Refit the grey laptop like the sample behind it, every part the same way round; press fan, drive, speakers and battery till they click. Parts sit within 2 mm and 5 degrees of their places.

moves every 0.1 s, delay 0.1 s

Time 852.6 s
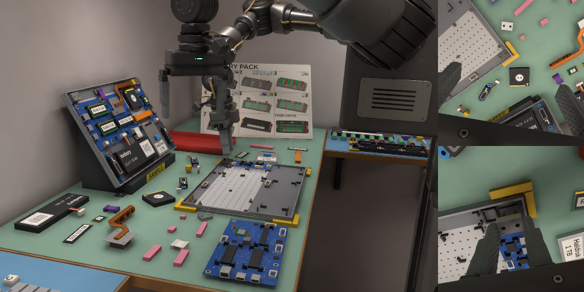C515 R512586557517599495528500596027e535488602 L492542470500600500409500458110e487447414

hold
R500505500
R500510500
R501512500
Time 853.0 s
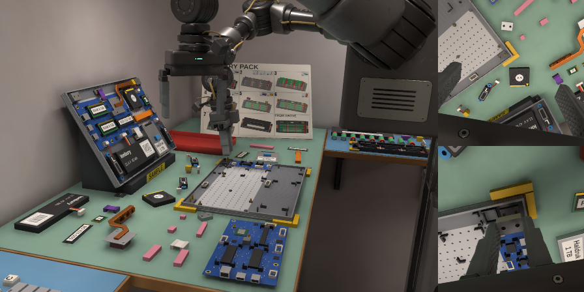C515 R512588557517598495528500596027e534489601 L492542470500600500409500458110e487447414

R500509500
R500507500
R500505500
R500504500
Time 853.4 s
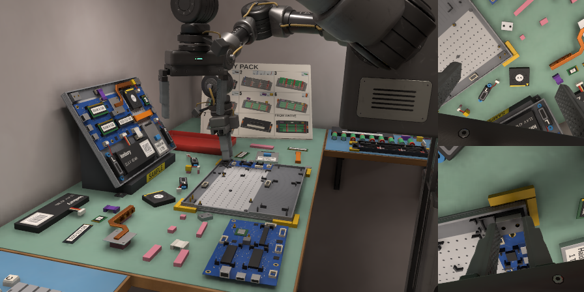C515 R512591557517599495528500596027e534492601 L492542470500600500409500458110e487447414

R500503500
hold
hold
R500501500500500500510
R500501500500500500505
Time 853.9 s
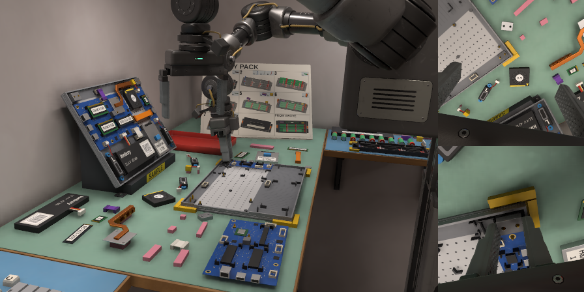C515 R512592557517598495528500596027e534492601 L492542470500600500409500458110e487447414

hold
hold
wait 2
R500498500
R500494500e500492500
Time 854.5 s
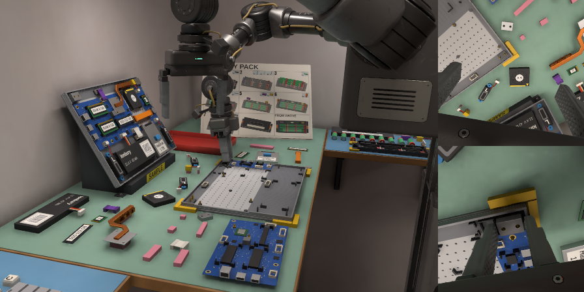C515 R512592557517598495528500596032e534492601 L492542470500600500409500458110e487447414

R500489500
R500484500
R501486500502510499500
R500491500505530498500
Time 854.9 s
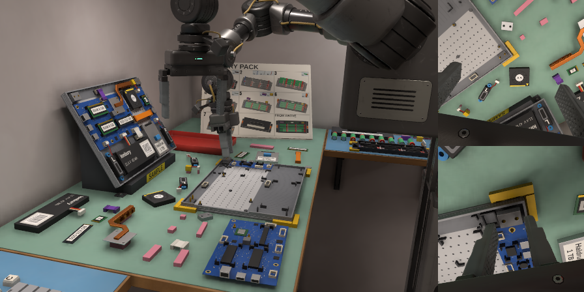C515 R512587557517599495532499595032e534488601 L492542470500600500409500458110e487447414

R500498500508546497500
R500500501509552497500
R500500500509552497500e501505503
R500500500509553498500e501502501
